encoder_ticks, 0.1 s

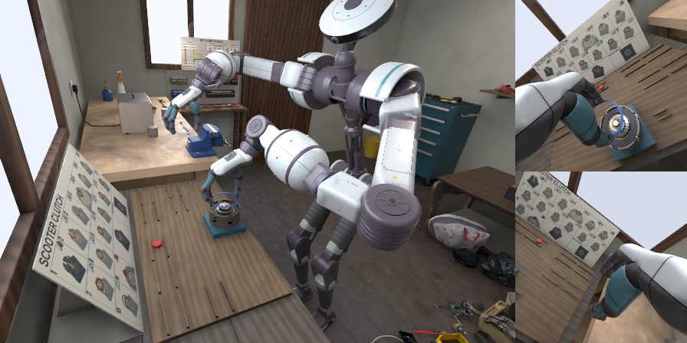R joints 127 81 -104 131 -118 66 -123, 594 -342 286, 0 1 -100, 100 0 0, 80, tips 21 8 153, 30 108 155, 6 108 154. L joints 85 37 -77 129 33 -94 77, 584 5 157, 1 0 -100, -99 10 -1, 75, tips 21 -11 153, 29 -104 155, 6 -108 154. Torso joints 486. Base. Camera 953 734 647, -51 -74 -44, -84 53 8
3495,2970,869,3542,707,2803,647,80,21,8,153,30,108,155,6,108,154,3010,2470,1172,3518,2423,984,2928,75,21,-11,153,29,-104,155,6,-108,154,486,0,0,2048

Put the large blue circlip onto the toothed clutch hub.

3496,2970,870,3542,708,2804,648,80,21,7,153,30,109,155,6,108,154,3016,2445,1169,3528,2426,953,2945,60,22,-23,153,29,-97,155,6,-104,154,485,0,0,2048
